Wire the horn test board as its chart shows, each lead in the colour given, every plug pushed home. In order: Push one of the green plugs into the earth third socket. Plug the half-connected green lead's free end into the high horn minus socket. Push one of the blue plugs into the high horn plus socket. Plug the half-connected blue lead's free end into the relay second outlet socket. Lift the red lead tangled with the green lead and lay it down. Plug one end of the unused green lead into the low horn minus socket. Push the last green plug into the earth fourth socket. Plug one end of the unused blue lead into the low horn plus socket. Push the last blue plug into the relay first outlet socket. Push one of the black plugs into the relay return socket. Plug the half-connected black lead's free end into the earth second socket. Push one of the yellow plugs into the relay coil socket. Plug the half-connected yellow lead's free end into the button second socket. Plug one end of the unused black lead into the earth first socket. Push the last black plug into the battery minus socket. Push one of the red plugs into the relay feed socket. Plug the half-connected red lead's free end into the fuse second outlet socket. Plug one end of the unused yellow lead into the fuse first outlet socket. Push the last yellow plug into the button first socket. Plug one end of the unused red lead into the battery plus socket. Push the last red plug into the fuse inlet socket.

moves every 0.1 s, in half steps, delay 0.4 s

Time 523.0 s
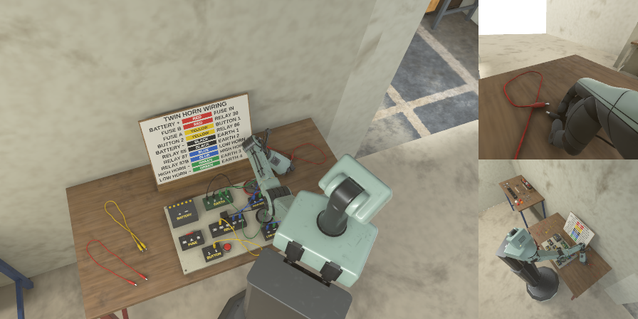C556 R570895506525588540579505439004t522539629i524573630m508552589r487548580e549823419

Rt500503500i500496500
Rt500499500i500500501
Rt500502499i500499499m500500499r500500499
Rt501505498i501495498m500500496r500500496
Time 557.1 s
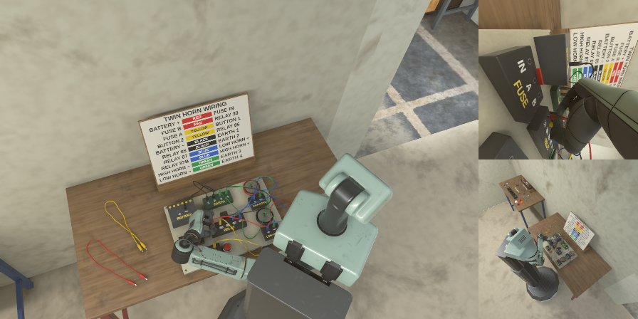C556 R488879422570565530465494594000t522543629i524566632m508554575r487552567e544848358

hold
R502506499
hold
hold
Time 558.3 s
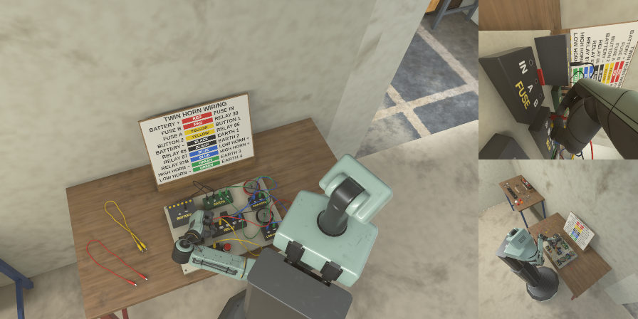C556 R487880421570565530465494594000t521544629i524566632m508554575r487552567e545848358

R498514496
hold
R500514496
R501514497
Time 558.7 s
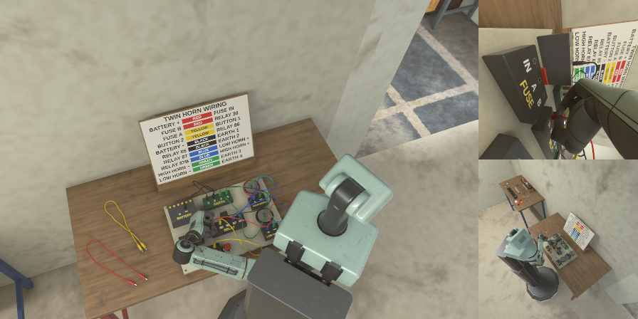C556 R488881422569566530465494594000t520544628i524566632m508554575r487552567e545848358

hold
hold
R502506499
R500498500
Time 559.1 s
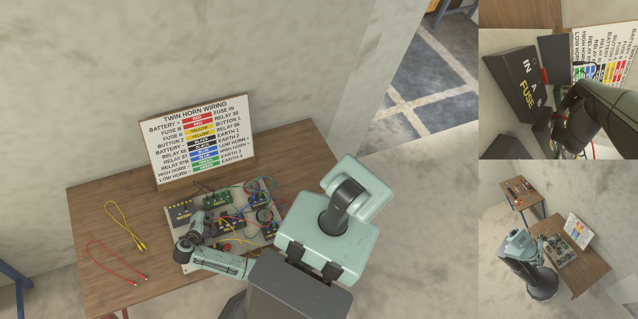C556 R488881421569566530465494594000t520544628i524566633m508554575r487552567e545848358

R500496500
hold
R499496498
hold
hold
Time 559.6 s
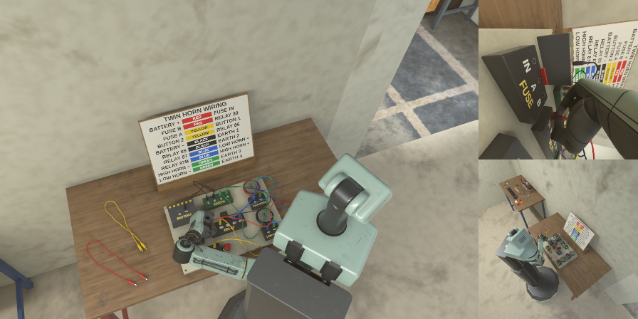C556 R488881422570566529465495594000t521544629i524566633m508554575r487552567e545848358

R499500498t502512494i503487492
R499502498t500501500i500499500
R499504498t500499500i499500500
Ri498501500
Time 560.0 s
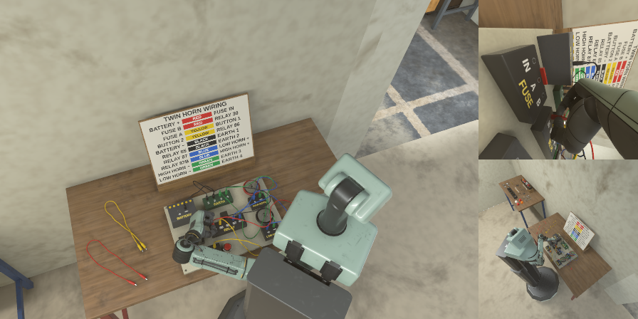C556 R488881422570565530465495594000t521544629i524566633m508554575r487552567e545848358

Rt500498500
Ri499501500
R499498498t500495500i499505499m500500501r500500501
R495492498t501492500i499511498m500499506r500498505
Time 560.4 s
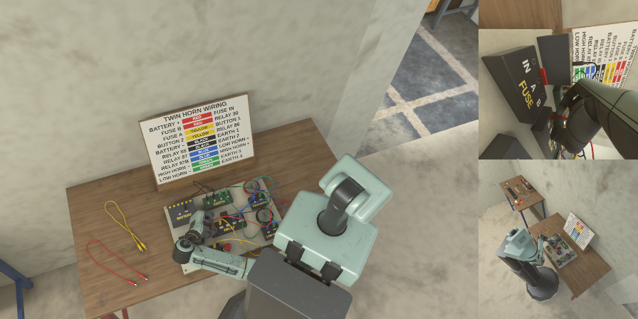C556 R487881421570565530465495594000t521543629i525567633m508554575r487552567e545848358

R487478496501500502500t501494500i499510498m500499507r500499506
R481464494500500504500t501498500i500504499m500500507r500499506
R478450493497500506500t500501500m500500507r500499506
R480444492497500506500i500498500m500499506r500498505
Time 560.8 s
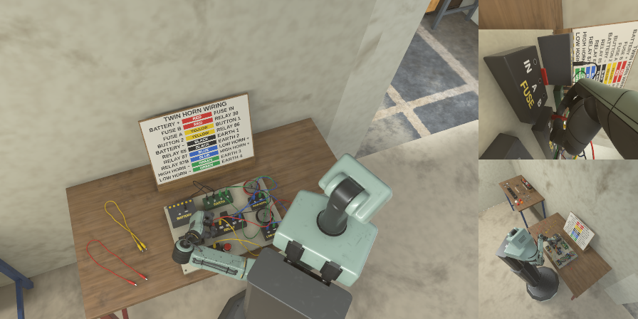C556 R487881421570565530465495594007t521538629i524573632m508554577r487551569e544848358

R483454493497500506500m500499504r500498504
R488468495498500505500m500500502
R495484498
Rr500500501
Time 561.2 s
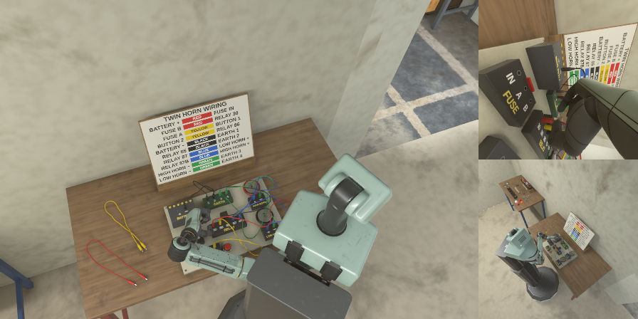C556 R483871420567569529465495594010t522536629i524577631m508553587r487549577e540847358

Rm500500501
hold
R500498500t500498500i500502500
R502490504498498505500
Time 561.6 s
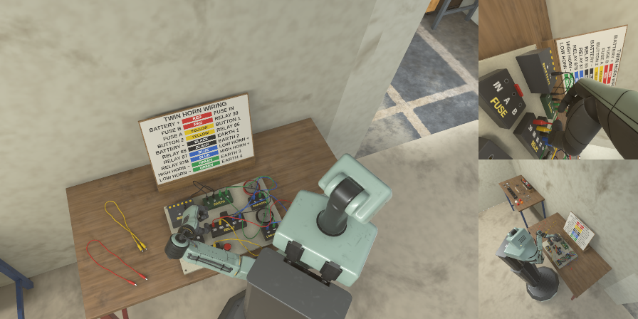C556 R481867419565571528465495594009t522536629i523576631m508552589r487548580e539846358

R506478511498494513500
R512458519498490522500
R517442525495486530500
R525434530493482535500
R532436535493480538500
R541448535492480536500
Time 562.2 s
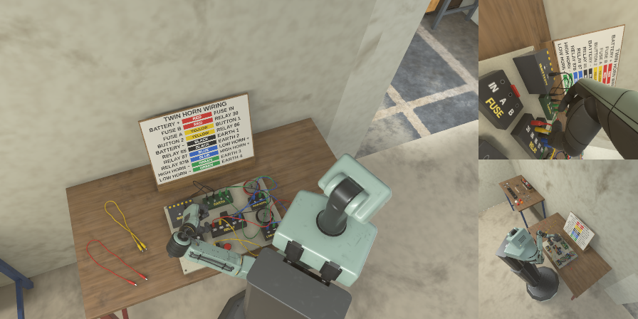C556 R481863421559575529463494593012t522535629i523578631m508552590r487548580e542847358

R550462535492482531500
R555474532494486528500
R556486530494488523500
R554496526494488519500
